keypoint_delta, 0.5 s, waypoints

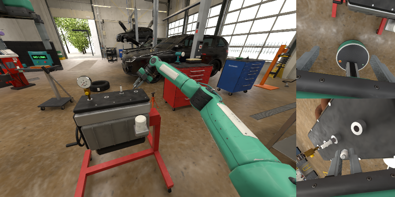R -87 254 681, -68 73 -3, 73 67 -10, 16. L -401 0 364, 0 100 0, 95 0 32, 110. Camera 336, 0 47 88, 100 0 0

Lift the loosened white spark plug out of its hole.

R516536490490485497450447467 L500500500
